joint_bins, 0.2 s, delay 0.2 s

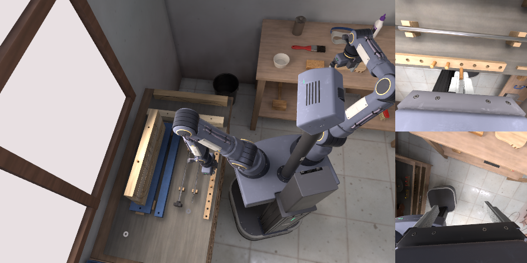R joints 9 -1 -4 98 -20 79 -10, 355 -372 400, 0 0 -100, 0 -100 0, 110. L joints 55 25 -17 143 0 5 -2, 112 341 84, -8 -19 -98, 92 -38 0, 8. Torso joints 595. Base. Camera -368 391 1517, 46 -1 -89, -20 -98 -9

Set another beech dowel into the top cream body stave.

128 128 128 128 128 128 128 255 123 120 123 130 127 134 129 1 128 128 128 128
